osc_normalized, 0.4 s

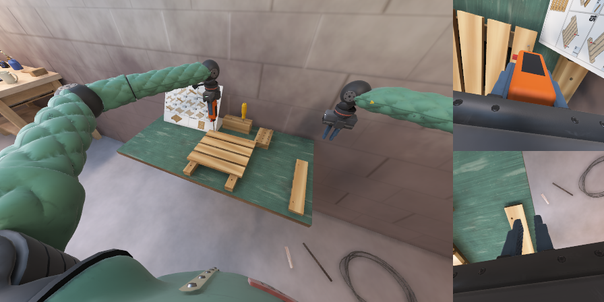R 757 -354 188, 0 0 -100, -21 -98 0, 19. L 867 227 200, 0 1 -100, 98 -19 0, 42. Base. Head 11 45. Camera 139 12 647, 69 13 -71, 18 -98 0

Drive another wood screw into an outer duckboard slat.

[0.268, 0.333, -0.134, 0.000, 0.000, 0.000, 0.65, 0.021, 0.008, 0.214, 0.000, -0.004, -0.033, 0.42, 0.000, 0.000, 0.000, 0.000, 0.000]
